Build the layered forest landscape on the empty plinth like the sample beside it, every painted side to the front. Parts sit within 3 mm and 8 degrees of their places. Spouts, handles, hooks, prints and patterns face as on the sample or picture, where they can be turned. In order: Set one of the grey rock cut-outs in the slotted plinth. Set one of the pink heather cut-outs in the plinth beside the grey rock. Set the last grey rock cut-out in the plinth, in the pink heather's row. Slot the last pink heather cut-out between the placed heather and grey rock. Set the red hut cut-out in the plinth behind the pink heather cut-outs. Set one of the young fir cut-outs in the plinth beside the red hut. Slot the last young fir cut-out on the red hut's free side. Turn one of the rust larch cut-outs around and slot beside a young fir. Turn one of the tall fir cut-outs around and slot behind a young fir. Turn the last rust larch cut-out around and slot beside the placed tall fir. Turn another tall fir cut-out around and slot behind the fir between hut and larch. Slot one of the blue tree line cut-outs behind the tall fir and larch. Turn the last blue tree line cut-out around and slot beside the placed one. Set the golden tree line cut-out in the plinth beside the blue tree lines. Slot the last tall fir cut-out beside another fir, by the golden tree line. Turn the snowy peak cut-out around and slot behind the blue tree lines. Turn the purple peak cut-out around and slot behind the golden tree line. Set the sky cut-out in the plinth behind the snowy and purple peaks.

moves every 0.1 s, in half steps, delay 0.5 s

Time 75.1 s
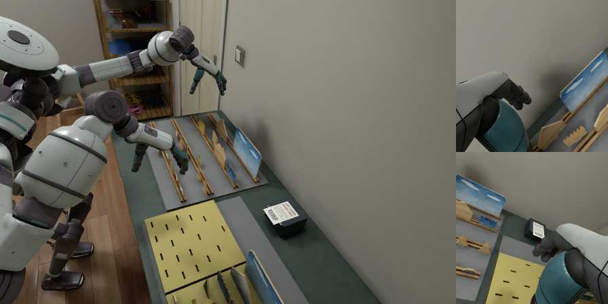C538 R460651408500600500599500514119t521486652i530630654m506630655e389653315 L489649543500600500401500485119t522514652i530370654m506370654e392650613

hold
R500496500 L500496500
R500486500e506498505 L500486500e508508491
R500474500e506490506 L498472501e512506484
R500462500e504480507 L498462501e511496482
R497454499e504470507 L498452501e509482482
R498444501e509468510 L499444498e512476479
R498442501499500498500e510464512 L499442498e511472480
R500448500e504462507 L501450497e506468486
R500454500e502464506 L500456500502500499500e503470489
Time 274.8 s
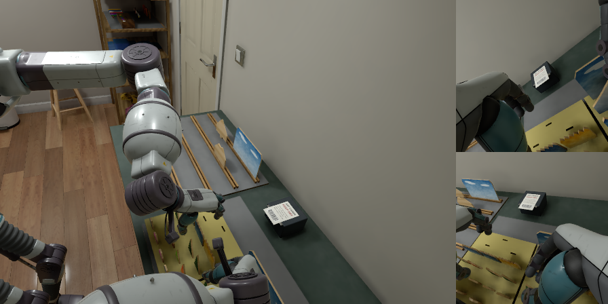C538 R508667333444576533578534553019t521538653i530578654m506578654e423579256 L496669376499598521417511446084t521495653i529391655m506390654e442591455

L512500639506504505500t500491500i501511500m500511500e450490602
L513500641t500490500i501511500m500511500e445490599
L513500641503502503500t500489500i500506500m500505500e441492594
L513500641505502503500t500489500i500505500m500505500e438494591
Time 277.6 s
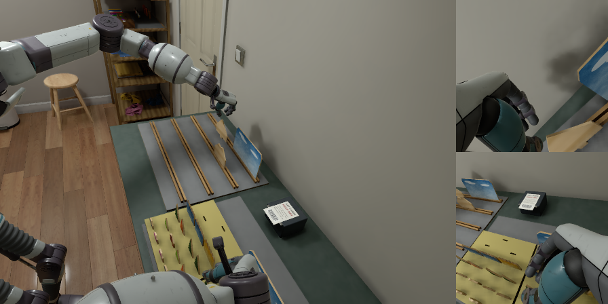C538 R508667333444576533578534553019t521538653i530578654m506578654e423578256 L511683553491592538409508458020t521462653i530422654m506422655e384594542

L500542494500498500500e514508491
Re499504498 L500560494
L501558497
L498552501
L500530500
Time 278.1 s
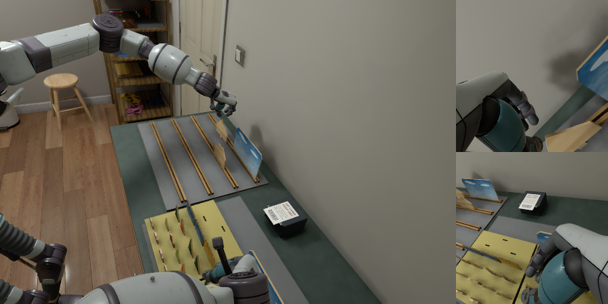C538 R508667333444576533578534553019t521538653i530578654m506578654e423578256 L511683553491592538409509458020t521462653i530422654m506422655e385595542

L500514500
hold
hold
hold
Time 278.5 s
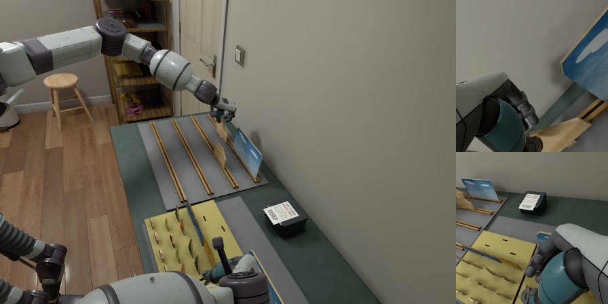C538 R508667333444576533577535553019t521538653i530578654m506578654e423579255 L510693552490592538410508457020t521462653i530422654m506422655e387599541

hold
Lt500497500i500503500m500504499
Lt500495500i500504500m500506499
Li500504500
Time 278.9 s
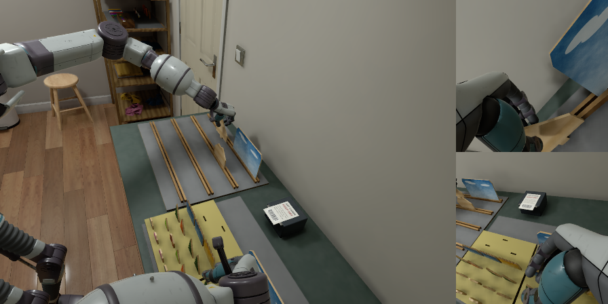C538 R508667333444576533578534553019t521538653i530578654m506578654e423579255 L511697552491592538410509458020t521462653i530422654m506422655e388601540

Lt500496500i500504500m500505500
Lt500496500i500504500m500504500
Lt500496500i500504500m500504500
Lt500496500i500505500m500505500
Lt500496500i500505500
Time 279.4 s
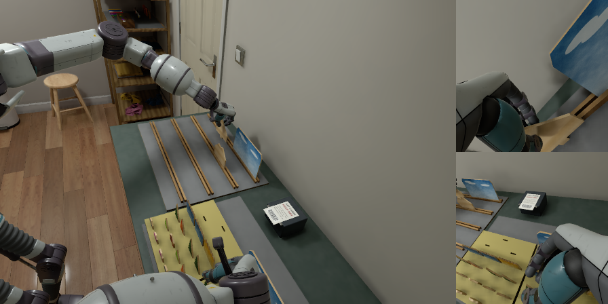C538 R508667333444576533578534553019t521538653i530578654m506578654e423579255 L511697552491592538410509458013t521459653i530425654m506426654e388601540

Lt500501500i500505500m500499500
Lt500496498i500502499m500501499
Lt501489496i500505497m500503498
Lt502482494i500507496m501506497
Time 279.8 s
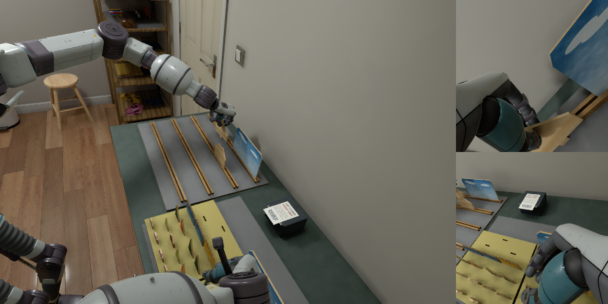C538 R508667333444576533578534553019t521538653i530578654m506578654e423579255 L511697552491592538410509458004t522455653i530429655m506431654e388601540

L500496500i500509496
L500490500m501506498
L499470498e496480501
L500444494501504502500i499509497
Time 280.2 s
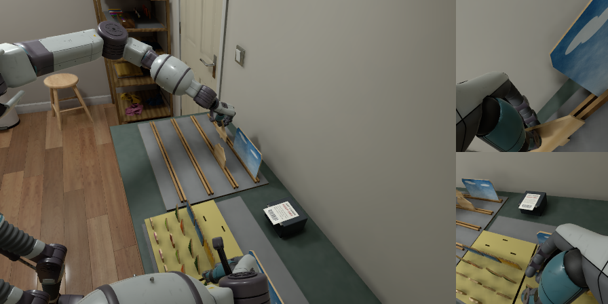C538 R508667333444576533578534553019t521538653i530578654m506578654e423579255 L511697552491592538410509458002t521455653i530433655m506432654e388601540

L499416477499512504500m500506497
L495408456497524509500
L492406429494538514500e469454514
L491418404493554519500e474456510
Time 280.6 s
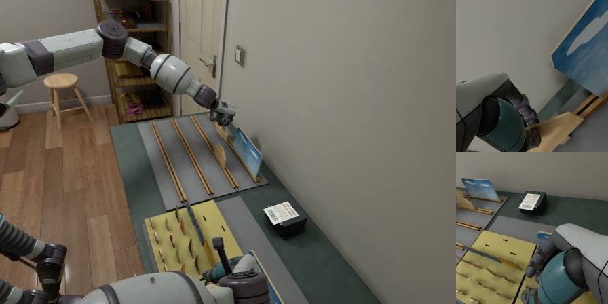C538 R508667333444576533577534553019t521538653i530578654m506578654e423579255 L511696552491592538410509458000t522453653i530432654m506432654e388600540

L487442385496564520500e483464505
L487468376498570521500e494474500
L487488372502574518500e501486497
L487500372503576516500e505494496
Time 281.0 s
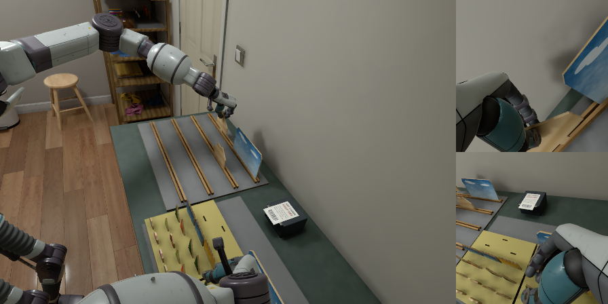C538 R508667333444576533577535553019t521538653i530578654m506578654e423579256 L510680546491592539405505468000t522453653i530432654m506433654e384594542

L486502374502578514500e512490492
L484500375503578510500e514494491
L483500373502578508500e516500491
L482500374502580506500e520506490
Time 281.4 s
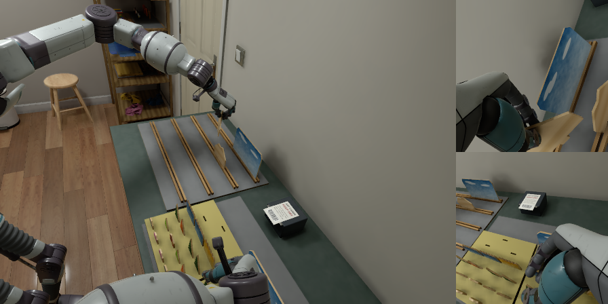C538 R508667333444576533578534553019t521538653i530578654m506578654e423579256 L508670523497591541401491512000t522453653i530432654m506433654e380586544

L484500375499582504500e527508485
L483504378497582503500e529514485
L485502379494584500500e536522480
L485502379492584500500
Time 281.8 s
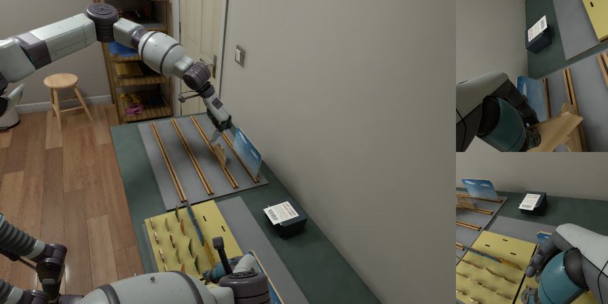C538 R508667333444576533577534553019t521538653i530578654m506578654e423579255 L505670498512590542423482561000t522453653i530432654m506433654e382585542

L486502381490586501500
L488502380489586504500
L490502382485588507500e575548445
L494502380484590509500e590544426
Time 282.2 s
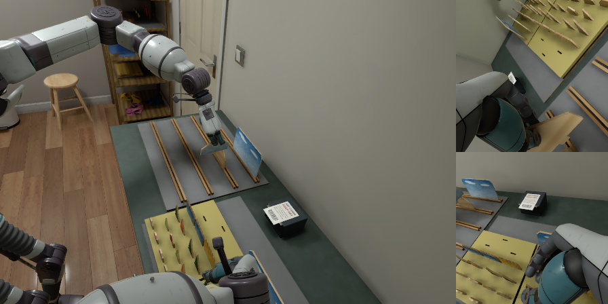C538 R508667333444576533577534553019t521538653i530578654m506578654e423579255 L503669473531590530467480592000t522453653i530432654m506433654e387586540

L495506382483590512500e599544408
L497512382483586514500e604546390
L497530396486578515500e598548384
L498556415490564514500e584552386
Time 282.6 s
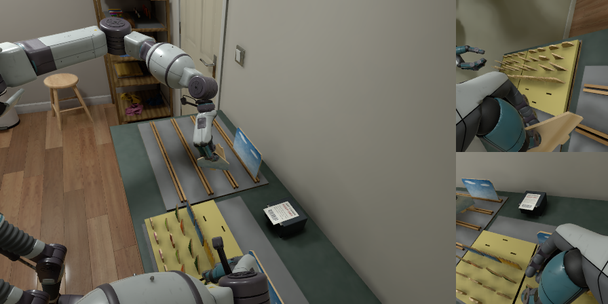C538 R508667333444576533578534553019t521538653i530578654m506578654e423579256 L500670448541591502525486596000t522453653i530432654m506433654e396594534

L499580442495544512500e559554408
L500580466498522507500e533546439
L498568488499508503500e514536471
L497542499
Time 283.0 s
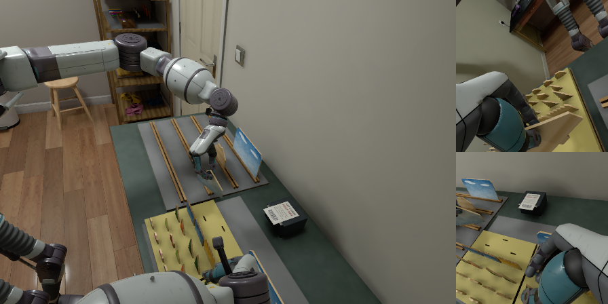C538 R508667333444576533577534553019t521538653i530578654m506578654e423579256 L498671424525592471576500564000t522453653i530432654m506433654e415602517

L498520501
hold
hold
hold
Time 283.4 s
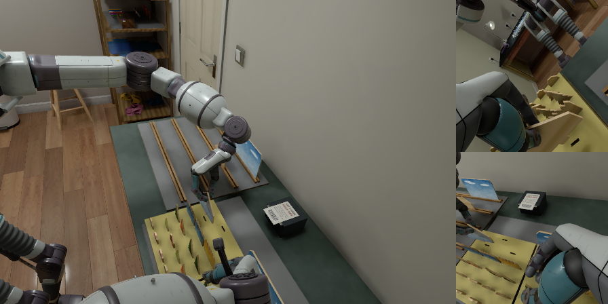C538 R508667332444576533577535553019t521538653i530578654m506578654e423579255 L497686413509592463591508542000t522453653i530432654m506433654e427613499

hold
L501502502499504498500
L499506503499508498500
L498506501499508496500
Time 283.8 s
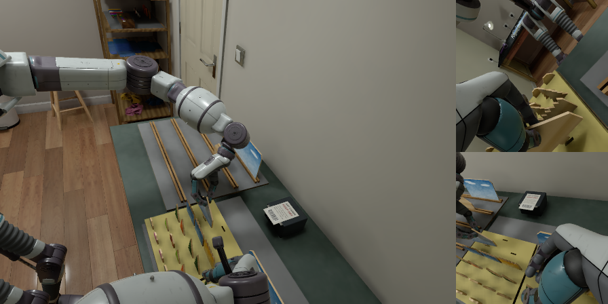C538 R508667333444576533578534553019t521538653i530578654m506578654e423579256 L497689413509592462591508541000t522453653i530432654m506433654e428616498

L500506500501508496500
hold
hold
hold
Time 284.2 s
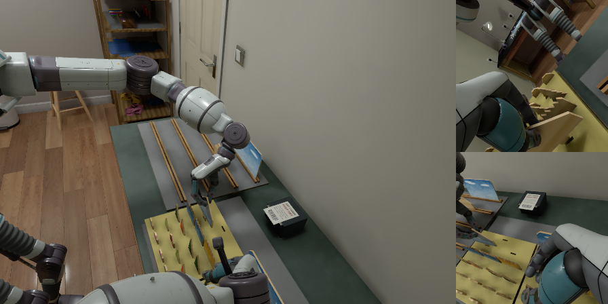C538 R508667333444576533578534553019t521538653i530578654m506578654e423579255 L497690413510592462591507540000t522453653i530432654m506433654e428616498

L500502500498500501500
L500504500
L498510501
L500514500
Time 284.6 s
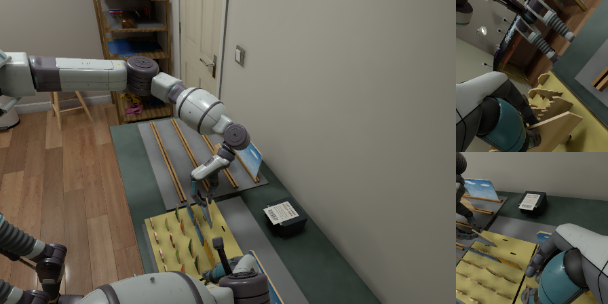C538 R508667333444576533578534553019t521538653i530578654m506578654e423579256 L497691413510592462593505536000t522453653i530432654m506433654e428616497

L500520500
L500518500
L500512500
L500504500
hold
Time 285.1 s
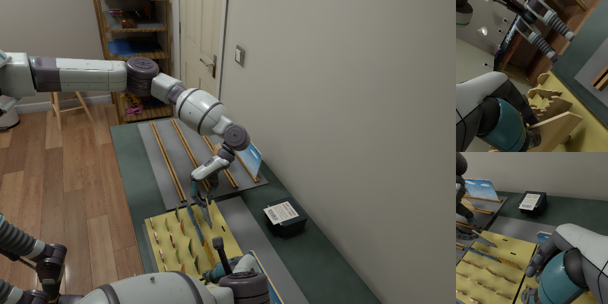C538 R508667333444576533578534553019t521538653i530578654m506578654e423579256 L497692413509591461593506535000t522453653i530432654m506433654e428617497

hold
hold
Lt501492498i500505499m500503499
Lt501500500i500501500m500501500
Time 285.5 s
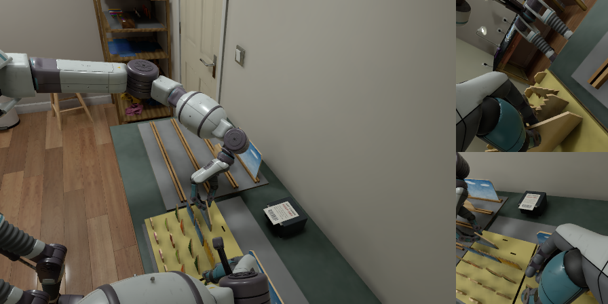C538 R508667333444576533578534553019t521538653i530578654m506578654e423579256 L497695413509591461593506536000t522453653i530432654m506433654e428619496

Lt500501500i500499500m500499500
hold
Lt500500499i500499500m500498500
Lt500501500i500498500
Lt500505500i500494500m500495500
Lt500508500i500492500m500491500
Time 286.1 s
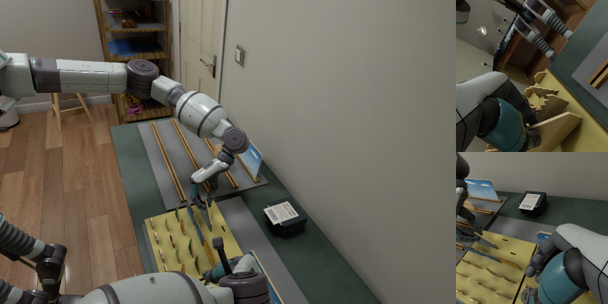C538 R508667333444576533578534553019t521538653i530578654m506578654e423579256 L497695413509591461593506536002t522454653i530432655m506432655e428619496

Lt500506500
hold
hold
hold
L500496500
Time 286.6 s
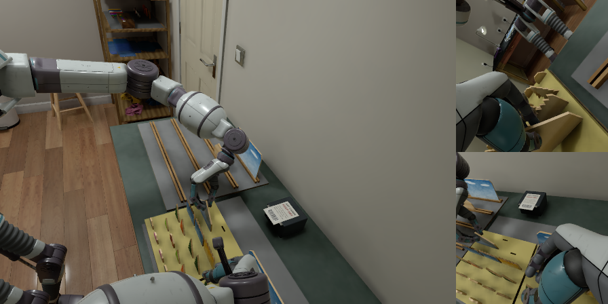C538 R508667333444576533577534553019t521538653i530578654m506578654e423579256 L497695413509591461593506536010t522458653i530427655m506428654e428619496

L500490500e501488502
L500474500e499480504
L501454502500498500500e499474509
L500446508500492500500e490472522
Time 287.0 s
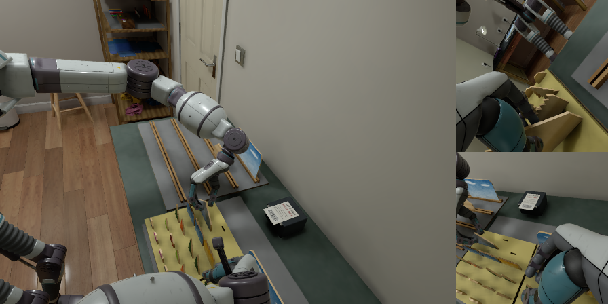C538 R508667333444576533578534553019t521538653i530578654m506578654e423579256 L497695413509591461593506536020t522462653i530422655m506422655e428619496

L500450519500480500500e481474539
L501466535500464500500e461482564
L503484551499446498500e445488584
L505494563501432497500e428488598
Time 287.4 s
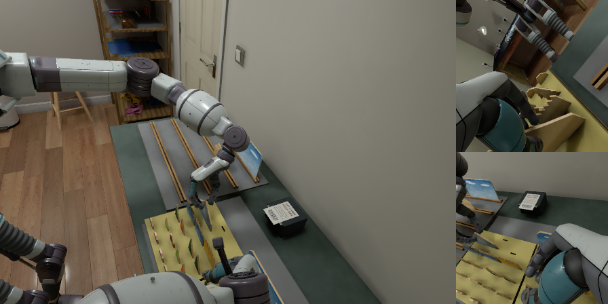C538 R508667333444576533577534553019t521538653i530578654m506578654e423579256 L497692413510591461593505536020t522462653i530422655m506422655e428617497

L506498572501422497500e418484601
L504500574499420498500e413482596
L505500576499418498500e416476585
L508498573500418500500e423466570
